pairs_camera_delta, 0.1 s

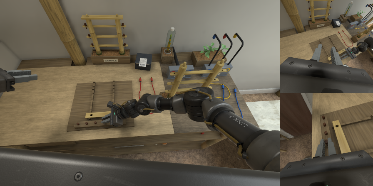R -201 153 760, -81 37 46, -7 -84 54, 11. L -422 -69 519, 43 -22 87, 84 46 -30, 31. Base. Head 5 57. Camera 795, 0 -54 -84

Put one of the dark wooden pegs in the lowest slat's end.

R: position x=+1 y=-12 z=-18 rotation rx=+0.0 ry=-0.1 rz=+0.0 grip=-11 | L: position x=+0 y=+0 z=+0
